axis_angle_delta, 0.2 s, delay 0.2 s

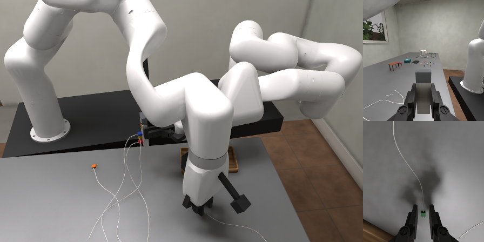R 512 65 834, -2 -2 -100, 55 -84 0, 21. L 359 -20 943, 9 -100 0, -100 -9 0, 24. Camera 931 -78 1420, -76 17 -62, 22 98 0

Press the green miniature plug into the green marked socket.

right position: 0.0 0.1 -0.3; rotation: 0.85 -0.52 -0.04 0.3
left position: 0.0 0.0 0.0; gripper: 0.0
